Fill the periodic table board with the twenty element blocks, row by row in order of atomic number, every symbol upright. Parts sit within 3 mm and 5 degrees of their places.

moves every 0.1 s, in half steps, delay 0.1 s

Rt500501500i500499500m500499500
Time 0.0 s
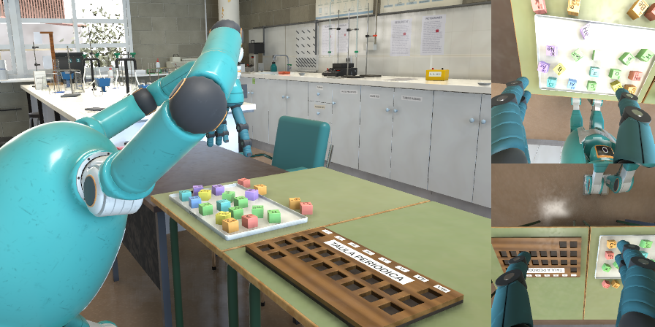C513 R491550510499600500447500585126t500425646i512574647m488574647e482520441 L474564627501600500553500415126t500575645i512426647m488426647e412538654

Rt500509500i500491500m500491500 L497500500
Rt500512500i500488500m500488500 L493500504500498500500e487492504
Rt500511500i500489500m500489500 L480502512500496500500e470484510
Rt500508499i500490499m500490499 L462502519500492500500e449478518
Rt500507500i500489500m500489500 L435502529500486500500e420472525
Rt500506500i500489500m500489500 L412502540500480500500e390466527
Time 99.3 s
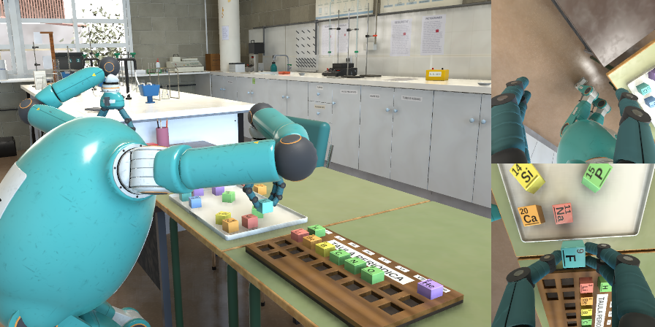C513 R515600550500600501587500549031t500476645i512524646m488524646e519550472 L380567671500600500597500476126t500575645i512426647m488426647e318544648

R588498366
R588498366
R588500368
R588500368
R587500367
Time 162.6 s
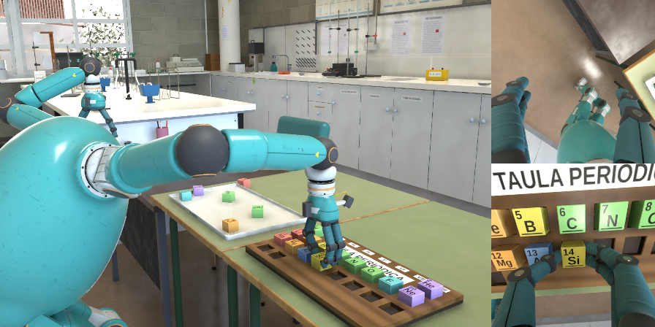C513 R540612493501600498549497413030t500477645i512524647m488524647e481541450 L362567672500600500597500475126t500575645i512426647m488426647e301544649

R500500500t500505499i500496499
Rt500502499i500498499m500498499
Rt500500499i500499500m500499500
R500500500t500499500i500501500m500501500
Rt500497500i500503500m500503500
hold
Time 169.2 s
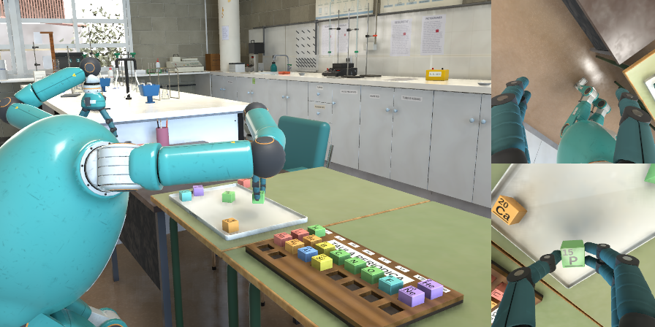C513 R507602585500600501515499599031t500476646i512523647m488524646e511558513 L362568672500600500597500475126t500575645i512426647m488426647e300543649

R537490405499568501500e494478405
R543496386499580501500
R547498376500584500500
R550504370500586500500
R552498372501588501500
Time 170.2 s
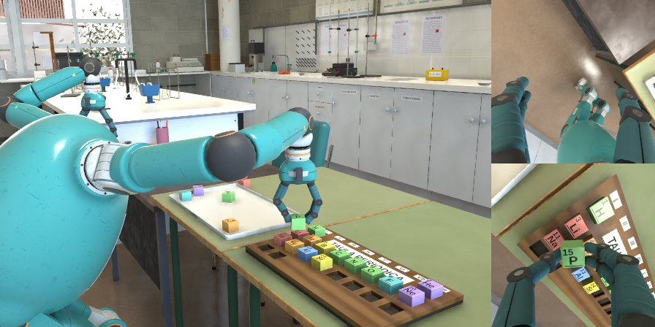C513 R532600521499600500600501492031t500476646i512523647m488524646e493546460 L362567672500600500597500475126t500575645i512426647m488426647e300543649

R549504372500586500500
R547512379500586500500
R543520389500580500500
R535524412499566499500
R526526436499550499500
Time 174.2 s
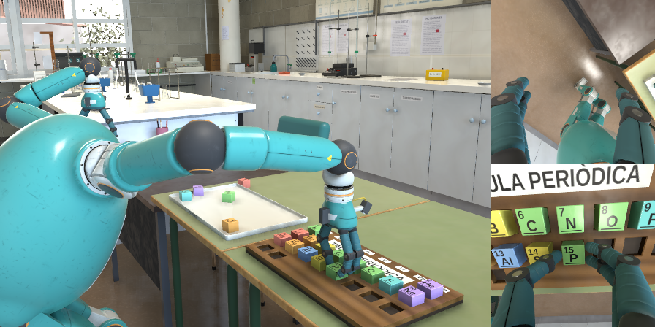C513 R547611482500600500549500413034t500474645i512526647m488526647e481539449 L362567672500600500597500475126t500575645i512426647m488426647e300543649

R497468506t500496500i500504500m500503500
R492464517500498500500t500496500i500505500m500504500e497504497
R484466534500496500500t500496500m500504500
R473474560500492500500
R463484581500488500500
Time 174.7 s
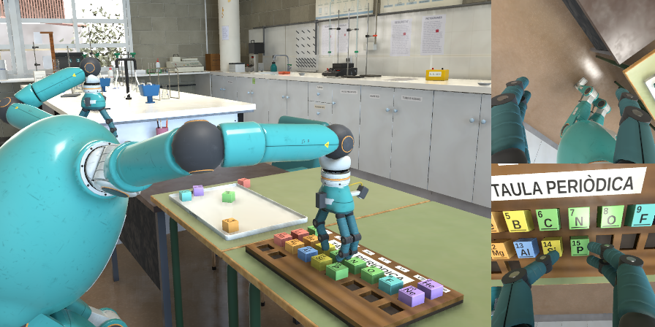C513 R545603486500600500550500414043t500470645i512530647m488529647e480539449 L362568672500600500597500475126t500575645i512426647m488426647e300543649

R456494603500486500500
R451498614499484501500
R445500620500484500500
R445500620500484500500
R447500621501484501500
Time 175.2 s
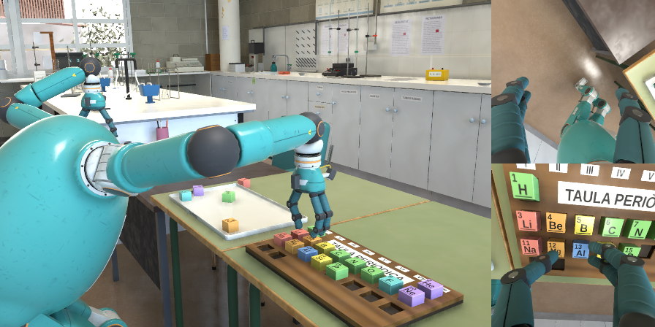C513 R533601513501600500561499421045t500469645i512531647m488530647e487542454 L362567672500600500597500475126t500575645i512426647m488426647e300543649

R447500621501484501500e558528570
R447500621500484500500
R448500620500484500500
R445502620501484501500
R447500621500484500500
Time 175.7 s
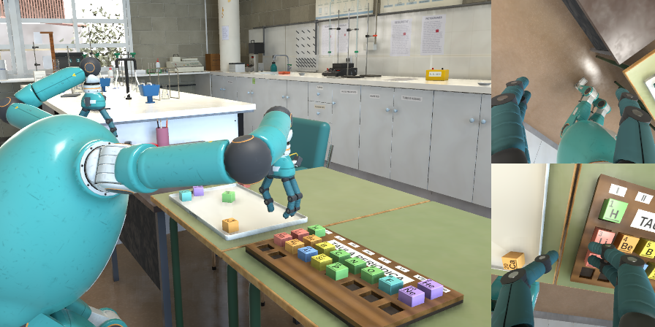C513 R519601546500600500573500431045t500469645i512531647m488530647e503551474 L362567672500600500597500475126t500575645i512426647m488426647e300543649

R447500621500482500500e533512615
R447500621500482500500e523510620
R447498621501484501500e513510619
R445500620501484501500
R445500620501484499500
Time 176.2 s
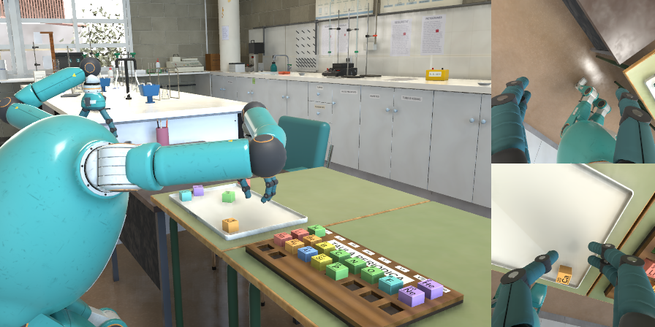C513 R504601579500600500583500444045t500469645i512531647m488530647e511555506 L362568672500600500597500475126t500575645i512426647m488426647e301543649

R445504620501484499500
R448508620500484500500
R448512617501484501500
R451518608503484500500e456500603
R458518593501486499500
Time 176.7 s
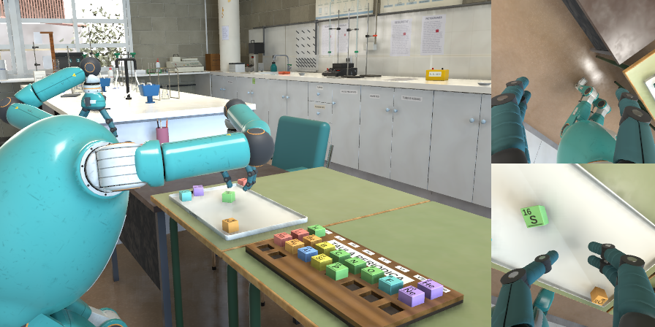C513 R490603611500600499590500457045t500469645i512531647m488530647e505557540 L362567672500600500597500475126t500575645i512426647m488426647e300543649

R470516568501490499500
R480514547503492500500
R491508524
R497502509
R500500503500500500500
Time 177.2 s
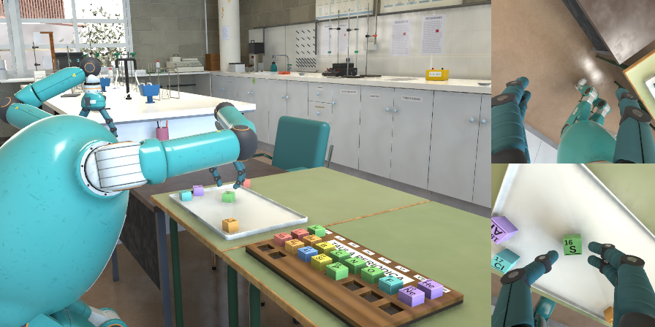C513 R483607628500600500594500465045t500469645i512531647m488530647e496558555 L362567672500600500597500475126t500575645i512426647m488426647e300543649

hold
hold
hold
hold
R501510499
R501522499500498500500
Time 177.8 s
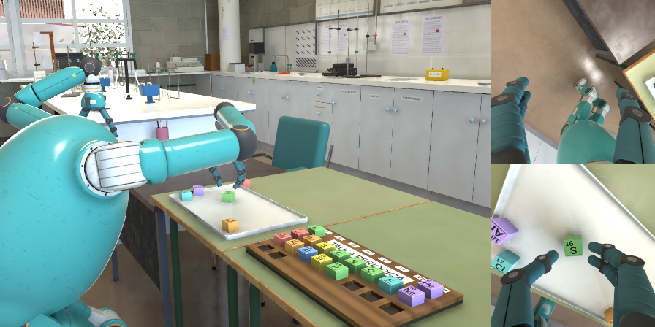C513 R483607629500600500594500465045t500469645i512531647m488530647e496557556 L362567672500600500597500475126t500575645i512426647m488426647e300543649

R501532499
R500534500t500503500i500496499m500497500
R500528500
R500518500i500496500m500497500
R500510500t500505500i500495500m500495500
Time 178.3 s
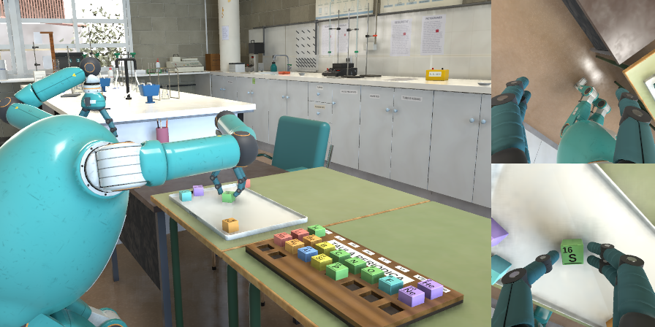C513 R483614628500600500594500466041t500471645i512528646m488528647e496562555 L362567672500600500597500475126t500575645i512426647m488426647e300543649

Rm500495500
Rt500504500i500495500m500495500
Rt500501500i500499500m500499500
Rt500504499i500498499m500498499
Ri500498499m500498499
Rt500505499i500497499m500497499
hold
R500498500
R500496500i500496499
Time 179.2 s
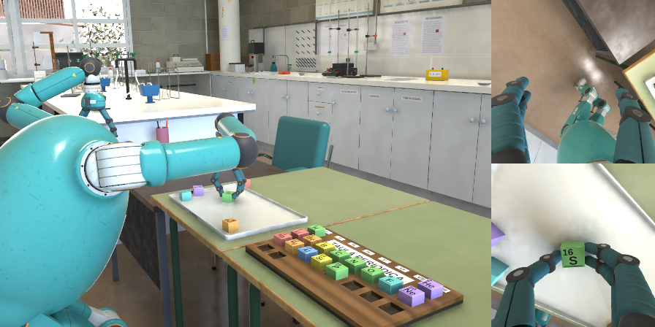C513 R483615628500600500594500466031t500476645i512524646m488524646e496562555 L362567672500600500597500475126t500575645i512426647m488426647e300543649

R500488500
R499480499
R499472499
R500466500
R501460499
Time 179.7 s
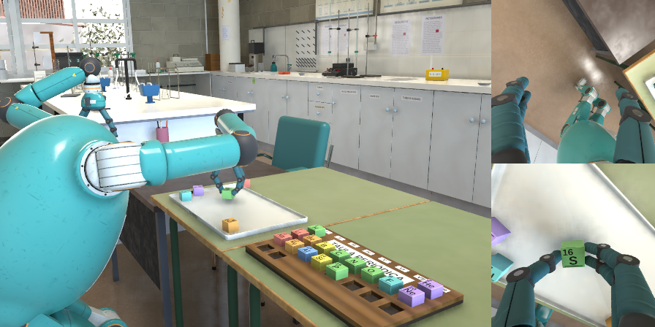C513 R483611628500600500594500466031t500476645i512524646m488524646e496561555 L362567672500600500597500475126t500575645i512426647m488426647e300543649

R504458490e504470493
R511460472500502500500
R523466450500506500500
R538478417500512500500
R550488390500516500500
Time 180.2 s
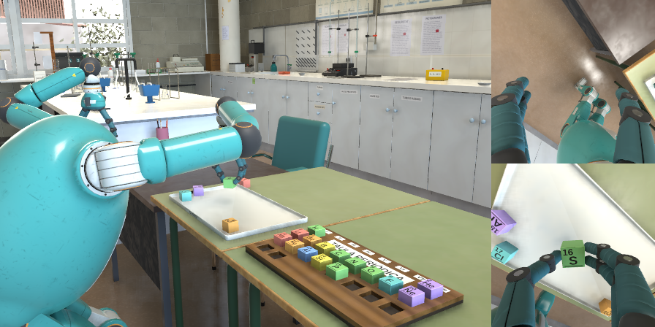C513 R485601622500600500593500464031t500476645i512524646m488524646e499555550 L362567672500600500597500475126t500575645i512426647m488426647e300543649

R561496367499518501500
R567500356499518501500e540500355
R568502349500518500500e526492344
R570502347499520501500
R570502347499520501500
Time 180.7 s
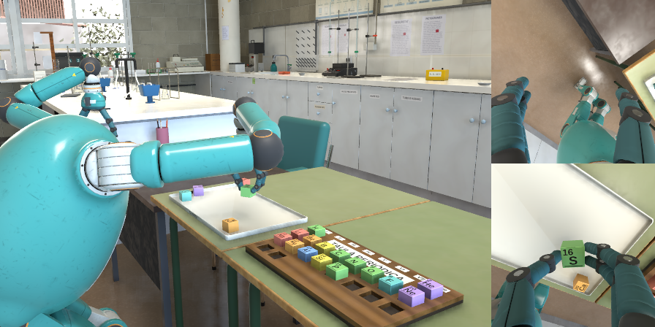C513 R501599587500600501586500449031t500476645i512523646m488524646e510555514 L362567672500600500597500475126t500575645i512426647m488426647e300543649

R570500347499518501500
R568500349497518500500
R568500349497520500500
R568500349500520500500
R568500349500520500500
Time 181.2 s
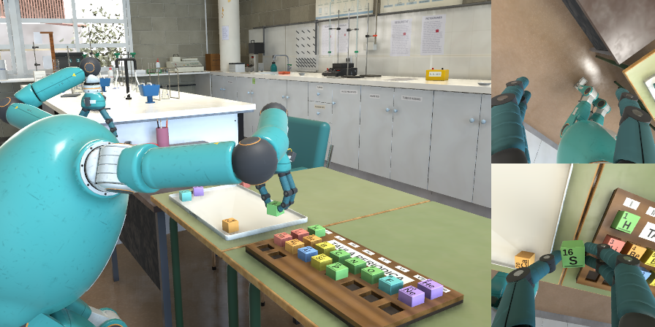C513 R520600546500600500576500434031t500476645i512523646m488524646e503551474 L362567672500600500597500475126t500575645i512426647m488426647e300543649

R567500350500518500500
R568500352500518500500
R570502350499520499500
R568504352497520500500
R564512359500518500500
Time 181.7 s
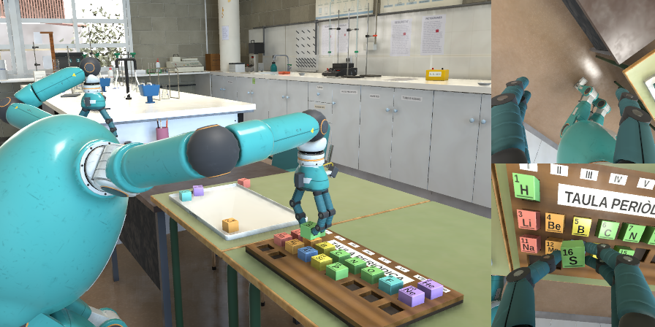C513 R538600505500600501562501422031t500476645i512523646m488524646e485541452 L362567672500600500597500475126t500575645i512426647m488426647e300543649

R559520370500518500500
R549524395499514499500
R535526423499510499500
R520524456499506499500
R511520480499504499500
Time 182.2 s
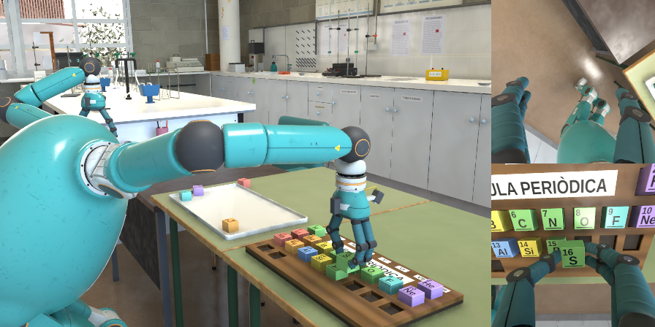C513 R552605473500600501551501414031t500476645i512523646m488524646e481539450 L362567672500600500597500475126t500575645i512426647m488426647e300543649

R503512494
R500506500
hold
hold
hold
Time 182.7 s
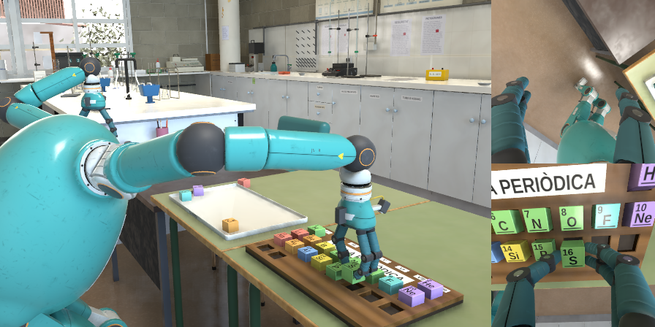C513 R553608470500600500549500413031t500476645i512523646m488524646e482540450 L362567672500600500597500475126t500575645i512426647m488426647e300543649

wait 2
R500502500t500507498i500494499m500494499
R501504499t500512496i500491498m500491498
R501508499t500513496i500490498m500490498
R500508500
R500508500
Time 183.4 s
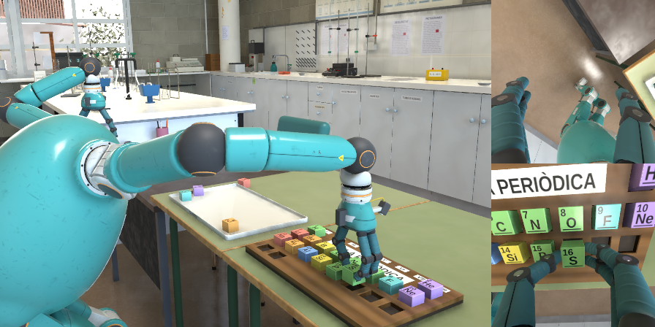C513 R554609470500600500549500413029t500477645i512523646m488523647e482540450 L362567672500600500597500475126t500575645i512426647m488426647e300543649

R500508500i500490497m500490497
R500510500
R500510500
R500508500t500506498i500495499m500495499
R500508500t500501500i500500501m500500501
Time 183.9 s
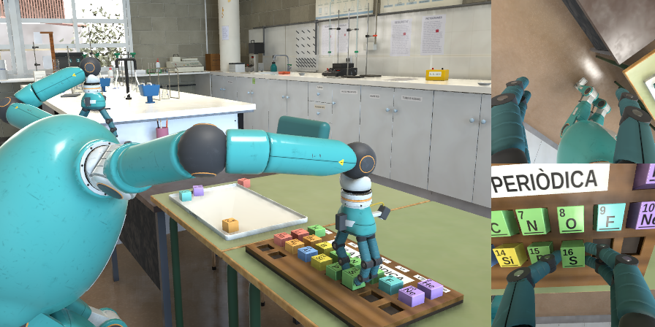C513 R554611470500600500549500413029t500477645i512523646m488523647e482540450 L362567672500600500597500475126t500575645i512426647m488426647e300543649

R500506500t500501500i500499500m500499500
Rt500501500i500499500m500499500
hold
hold
Rt500502499
R500496500t500505499i500495499m500495499
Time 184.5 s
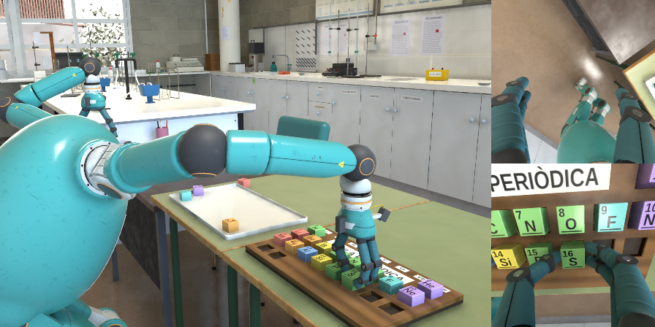C513 R554612470500600500549500413032t500475646i512524647m488524647e483541450 L362567672500600500597500475126t500575645i512426647m488426647e300543649

R500490500t500510497i500491497m500491497
R500484500t500514495i500488496m500488496
R500486500
R500490500i500490497
Rt500513496
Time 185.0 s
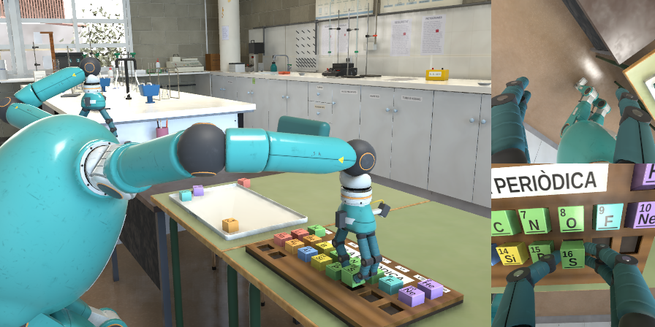C513 R554609470500600500549500413029t500476645i512522647m488522647e482540450 L362567672500600500597500475126t500575645i512426647m488426647e300543649

hold
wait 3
R500502500497500503500
R501504501494500509500
R501506501494500509500
R501508501
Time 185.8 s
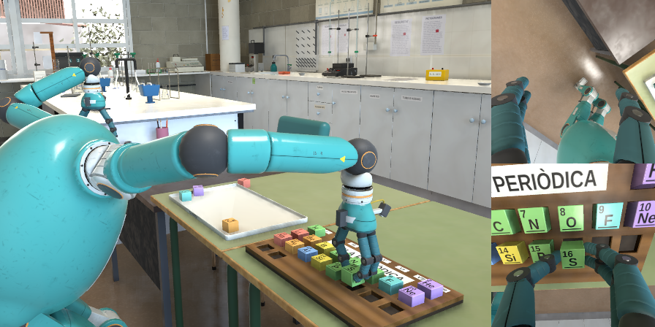C513 R554609470498600498549499413029t500476645i512522647m488522647e484542451 L362567672500600500597500475126t500575645i512426647m488426647e300543649

R500508500
R500508500
R500508500t500507498i500495499m500495499
R500508500t500499500i500499500m500499500
R500506500t500501500
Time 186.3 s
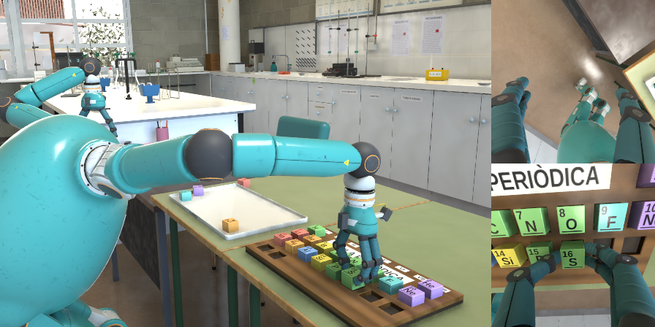C513 R554612470496600497549499413029t500476645i512522647m488522647e485543452 L362567672500600500597500475126t500575645i512426647m488426647e300543649

Ri500499500m500499500
hold
hold
Rt500497499i500503499m500503499
R500500500
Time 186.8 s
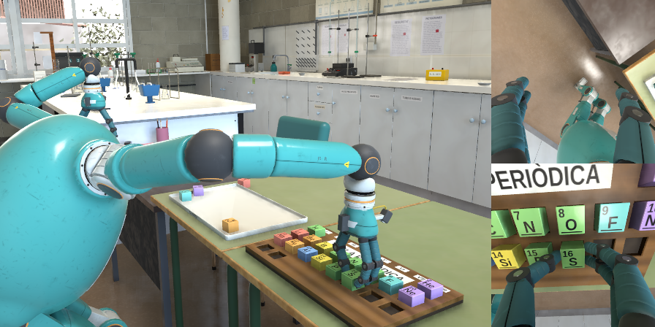C513 R554612470496600497549499413031t500475645i512524647m488524647e485543452 L362567672500600500597500475126t500575645i512426647m488426647e300543649

Ri500503499
Rt500497500i500501500
R500500500t500497501
Ri500499500
R500496500t500497501m500499500
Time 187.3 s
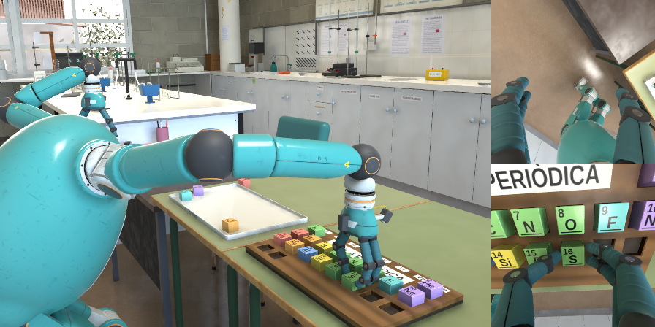C513 R554612470496600497549499413036t500474644i512526646m488526646e485543452 L362567672500600500597500475126t500575645i512426647m488426647e300543649

R500490500t500497501
R500480500t500497501
R499470501t500499500
R493466510500498500500t500497500i500505500m500505500
R483464523500494500500t500498500
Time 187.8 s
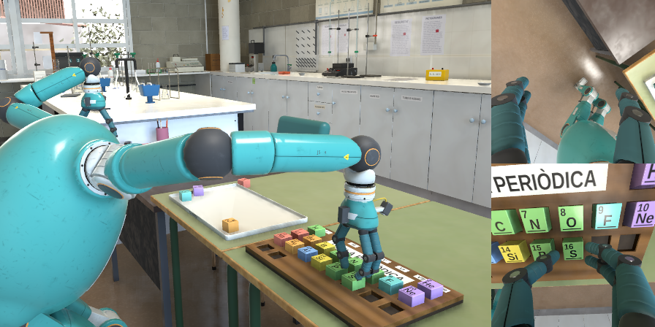C513 R554607471496600497549499413038t500471645i512526646m488525646e485542452 L362567672500600500597500475126t500575645i512426647m488426647e300543649

R468470544500488500500
R453480569500482500500
R442490589500476500500
R432494602500472500500
R426498612501470501500
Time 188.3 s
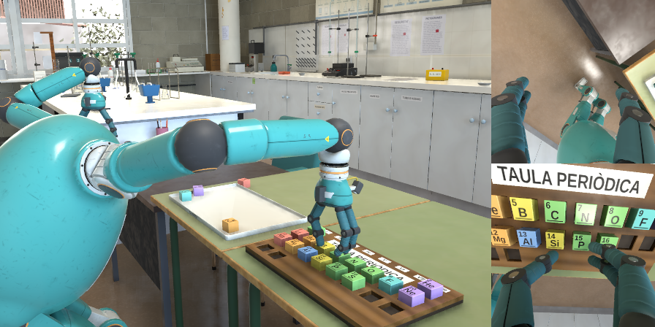C513 R542601488497600496562499422044t500469645i512531646m488530646e481538450 L362567672500600500597500475126t500575645i512426647m488426647e300543649

R424500613501470501500
R426502614501472501500
R426502614501472501500
R424500616501470501500e552536544
R423500614501470501500
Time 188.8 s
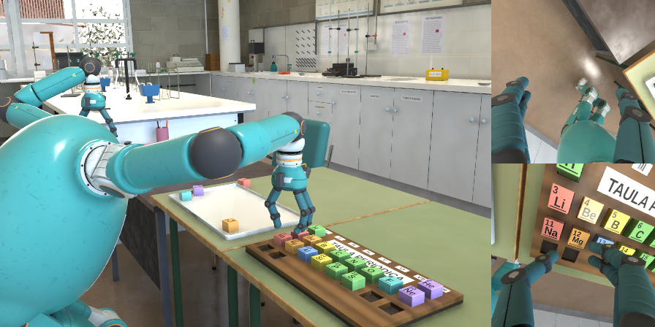C513 R522601519498600496581499442044t500469645i512531646m488530646e487543454 L362567672500600500597500475126t500575645i512426647m488426647e300543649

R423500614501472501500
R424502613503472503500
R426500614503470503500
R426500614501470501500
R426500614500472500500e543520628
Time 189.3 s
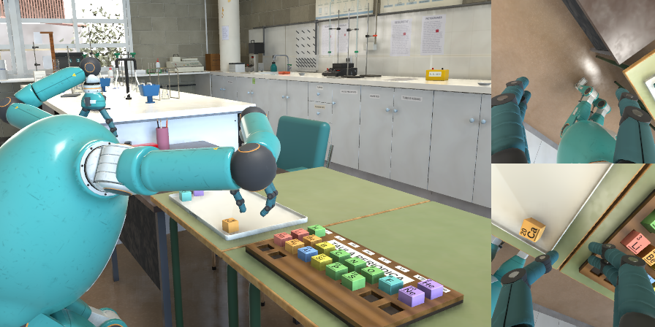C513 R501601550498600497594501467044t500469645i512531646m488530646e504554475 L362567672500600500597500475126t500575645i512426647m488426647e300543649

R423500614503472500500e528496632
R423498614503472500500e516496636
R423500614503470500500e505488633
R426500614501470501500e492484632
R426498614503472500500e478490635
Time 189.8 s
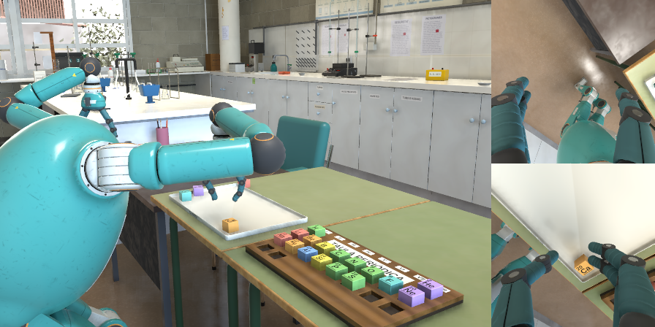C513 R481601581499600497600501493044t500469645i512531646m488530646e511556512 L362567672500600500597500475126t500575645i512426647m488426647e300543649

R423502614503472500500e468502631
R423502614503470500500e457500625
R424504613503470500500e445498620
R424510613503470500500e437502611
R428514606503472500500e432502599
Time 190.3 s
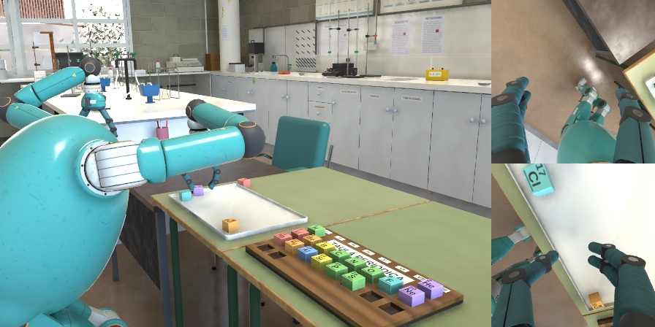C513 R460602612500600498598501521044t500469645i512531646m488530646e501554547 L362567672500600500597500475126t500575645i512426647m488426647e300543649

R435518596503474500500
R449516579503478500500
R464514554503484500500
R479510533503490500500
R490506516
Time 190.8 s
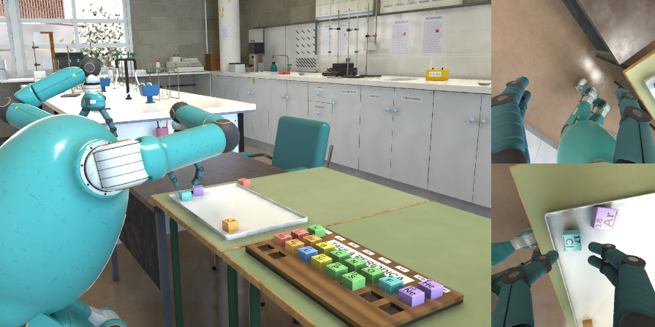C513 R446606633500600499592500540044t500469645i512531646m488530646e484555569 L362567672500600500597500475126t500575645i512426647m488426647e300543649

R497502506
hold
hold
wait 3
R501508499
R501518499501498501500
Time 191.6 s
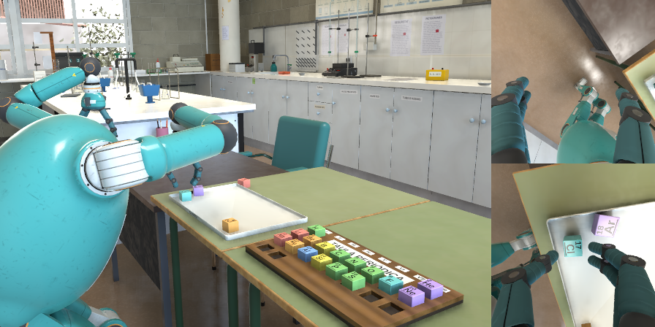C513 R445607634500600500591500541044t500469645i512531646m488530646e482556570 L362567672500600500597500475126t500575645i512426647m488426647e300543649

R501528499
R500530500t500503500i500496500m500497500
R500526500i500498500m500498500
R500518500i500497500m500497500
R500510500t500505500i500495500m500496500
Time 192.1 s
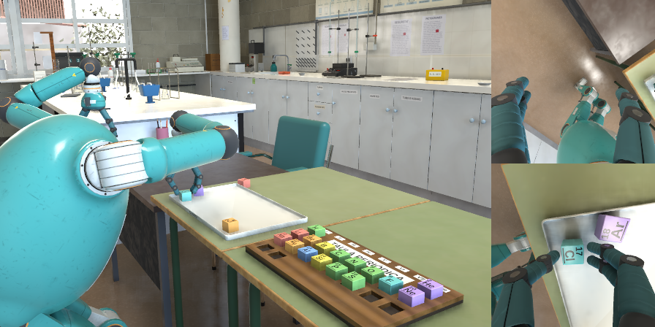C513 R445614634499600500591500541040t500471645i512529646m488529646e483560570 L362567672500600500597500475126t500575645i512426647m488426647e300543649

Rm500496500
Rt500505500i500496500m500496500
Rt500504500i500496500m500496500
Rt500499500i500501500m500496500
Rt500503499i500498500m500499500
Rt500505498i500497499m500498499
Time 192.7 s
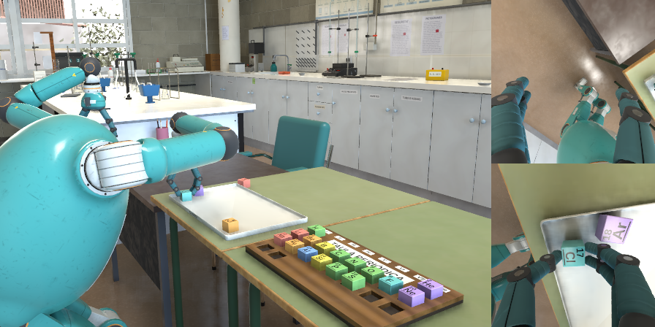C513 R445614634499600500591500541032t500476646i512524647m488524647e483560570 L362567672500600500597500475126t500575645i512426647m488426647e300543649

Ri500496499
Rt500505499m500497499
hold
R500498500
R500496500t500504499
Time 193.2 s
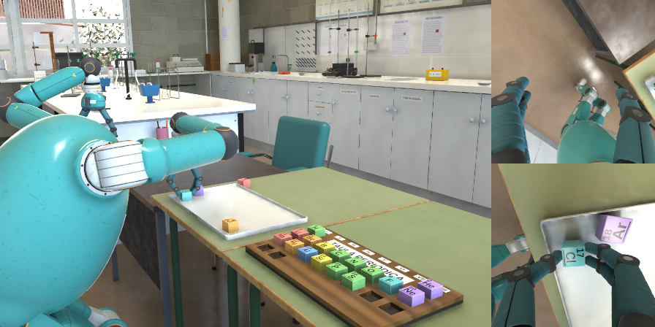C513 R445614634499600500591500541031t500476645i512524647m488524646e483560570 L362567672500600500597500475126t500575645i512426647m488426647e300543649

R500488500
R500482500
R500474500
R501468499
R503462497
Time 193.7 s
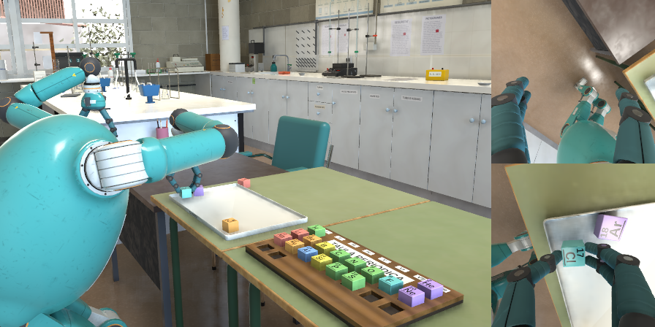C513 R445611634500600500591500541031t500476645i512524647m488524646e483558570 L362567672500600500597500475126t500575645i512426647m488426647e300543649

R506460491
R515464476e519474480
R530470454
R551480424
R568490398499498499500
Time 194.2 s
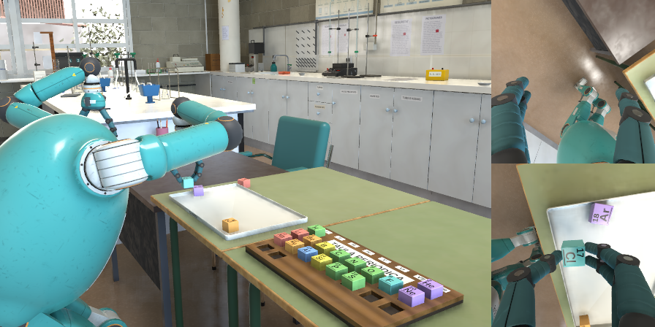C513 R449601629500600501591500541031t500476645i512524647m488524646e487553565 L362567672500600500597500475126t500575645i512426647m488426647e300542649

R581496378
R588500368499498501500e577504363
R592502361499498501500
R592500358
R592500358497498500500
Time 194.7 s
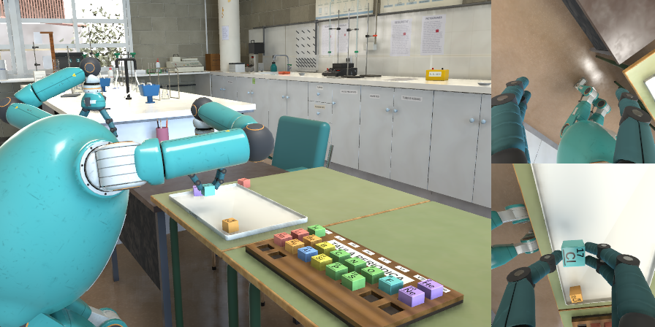C513 R470600597500600501590500543031t500476645i512524647m488524646e507554532 L362568672500600500597500475126t500575645i512426647m488426647e300543649

R592502358
R592502358497496500500
R591500360
R591500360e446466337
R592500361499498499500
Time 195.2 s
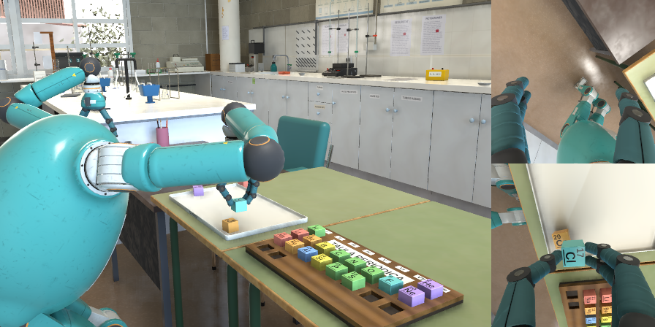C513 R495600558499600500589500545031t500476645i512524647m488524646e507553485 L362567672500600500597500475126t500575645i512426647m488426647e300543649

R592500361
R591500363500498500500
R591500363
R591500360499498499500
R591500360499496499500
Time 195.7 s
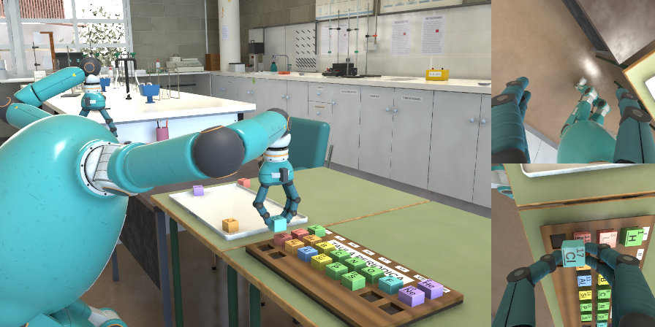C513 R520600521499600501589500546031t500476645i512524647m488524646e486541453 L362567672500600500597500475126t500575645i512426647m488426647e300543649

R591500363
R591502363
R591504363499498499500
R586512371500496500500
R579520384
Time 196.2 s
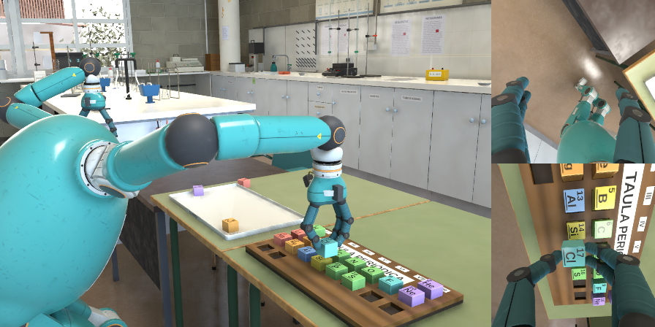C513 R544600483500600501588500547031t500477645i512524647m488524646e478536448 L362567672500600500597500475126t500575645i512426647m488426647e300543649

R563526406
R547528431
R529524461
R515518484
R506512497
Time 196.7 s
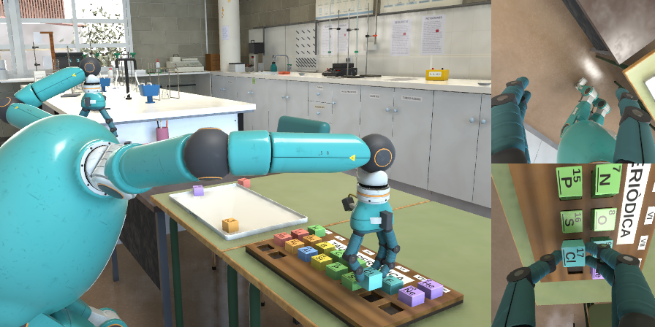C513 R559606459499600501588500548031t500476645i512524647m488524646e485543452 L362567672500600500597500475126t500575645i512426647m488426647e300543649

hold
R500502500
hold
hold
hold
R499502501500498500500t500507498i500494499m500494499
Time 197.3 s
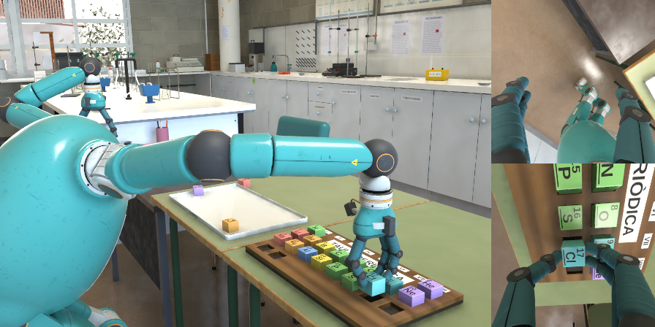C513 R560607459500600500587500548031t500476645i512524647m488524646e486544452 L362567672500600500597500475126t500575645i512426647m488426647e300543649

R497504503t500512497i500491498m500491498
R499506501t500513496i500490497m500490497
R500508500i500490497m500490497
R500510500i500489497
R499508501
